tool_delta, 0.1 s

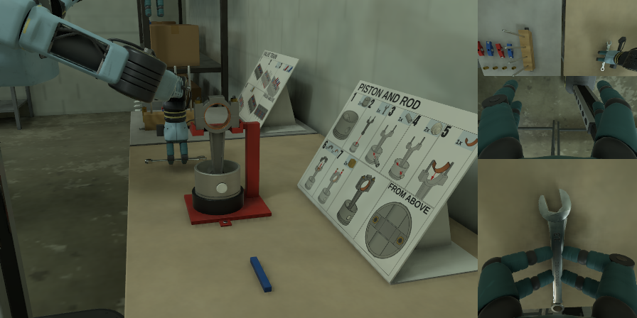R -175 410 1127, 0 100 0, 17 0 -98, 7, tips 19 -12 108, 19 12 108, -19 11 107, -19 -11 108. L -267 -5 1403, 0 100 0, 22 0 -98, 112, tips 19 66 131, 19 -66 131, -19 -66 131, -19 66 131. Base. Camera 416, 0 33 95, 100 0 0

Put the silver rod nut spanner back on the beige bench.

R500500510500500500493t500510492i500484487m500485487r500515486 L500500500 B500500500
